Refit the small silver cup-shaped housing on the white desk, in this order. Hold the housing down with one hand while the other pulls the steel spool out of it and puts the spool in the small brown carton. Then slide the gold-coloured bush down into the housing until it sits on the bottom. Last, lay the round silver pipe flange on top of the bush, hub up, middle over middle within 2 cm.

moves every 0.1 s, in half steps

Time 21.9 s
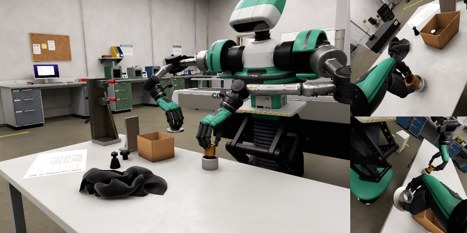C510 R498562554510599510572500431036t515521624i521572625m503572626r488565621l473567609e500490638 L529566487496600505596502527032t515476624i521429625m504429626r488436622l472434609e629513447

L502532502
L502530500
L502528500
L500522502
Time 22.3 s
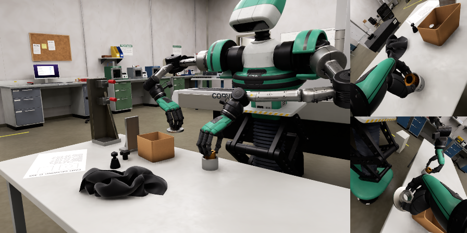C510 R498562554510599510572500431036t515521624i521572625m503572626r488565621l473567609e500490638 L529573487496600505596502527032t515476624i521429625m504429626r488436622l472434609e629516449

Rt501525494 L500512502
hold
L502498500
hold
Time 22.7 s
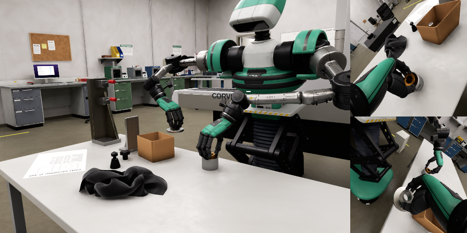C510 R498562554510599510572500431036t514521624i521571625m503572626r488565621l473567609e500490638 L529575487496600505596502527032t515476624i521429625m504429626r488436622l472434609e629517449

hold
R511498481500502500500t502523493i500485496 L500500500t500487497i500509498m501505498
R521498460500504500500 L500502500t500501500i500501500m500501500
R533498433500508500500 Li500499500m500499500r500499500l500499500
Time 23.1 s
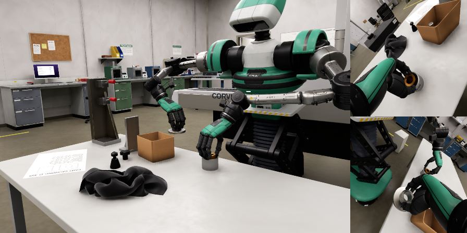C510 R501562549511599510571500429036t514521624i522571625m503572626r488565621l473567609e499494637 L529575487496600505596503527035t515479624i521429626m504429625r488436622l472434609e629517449

R540498417500510502500t502525493i499485496m501489496 L502498500t500500499i500498500m500498501r500498500l500498500
R545498404498510502500t502527493i498484496e483580441 L502482500t500500499i500497500m500497501r500497500l500497500e498486496
R546498400498512500500e485576431 L504460498t500501500i500497500m500496500r500496500l500496500e501476492
R548496398498512500500e486570423 L517436491t500508501i500492500m500492500r500490500l500488500e517466487
